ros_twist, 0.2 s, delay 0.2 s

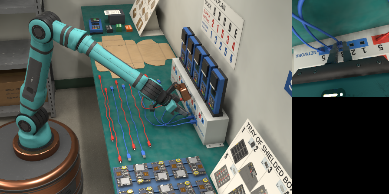R 805 -350 51, 75 0 -67, 0 100 0, 14. Base. Camera 305 -1656 1098, 19 80 -57, 98 -21 3

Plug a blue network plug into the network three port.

twist: {linear: {x: 0.040, y: 0.000, z: 0.000}, angular: {x: 0.00, y: 0.00, z: 0.00}}
gripper: {position: 0.000}
cmd_vel: {linear: {x: 0.000, y: 0.000}, angular: {z: 0.00}}
